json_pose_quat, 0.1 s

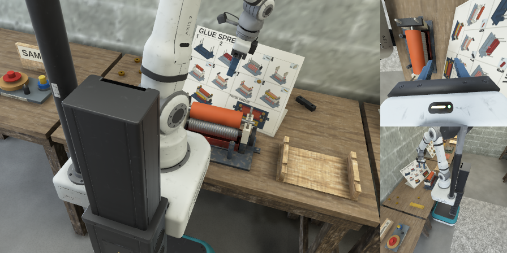R 418 -112 240, -1 20 -98, 100 6 1, 53. Base. Camera -503 -229 794, 72 19 -67, 31 -95 6
{"arm": {"position": [0.418, -0.112, 0.240], "rotation": [0.072, -0.680, -0.726, -0.072], "gripper": 0.053}, "base": [0.000, 0.000, 0.000]}

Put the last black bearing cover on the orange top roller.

{"arm": {"position": [0.411, -0.171, 0.249], "rotation": [0.064, -0.706, -0.703, -0.065], "gripper": 0.046}}
